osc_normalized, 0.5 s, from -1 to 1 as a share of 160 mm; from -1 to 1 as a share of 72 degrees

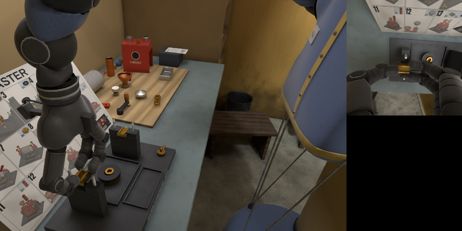R 649 375 928, 1 0 -100, -9 -100 0, 21, tips 0 -24 159, 15 20 160, -15 20 160. Camera 420 673 1293, 13 -83 -55, -98 -18 3

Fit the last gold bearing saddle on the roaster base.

[0.002, -0.013, -0.007, 0.000, 0.000, 0.000, 0.91, 0.000, 0.000, 0.000, 0.000, 0.000, 0.000, 0.000, 0.000, 0.000]
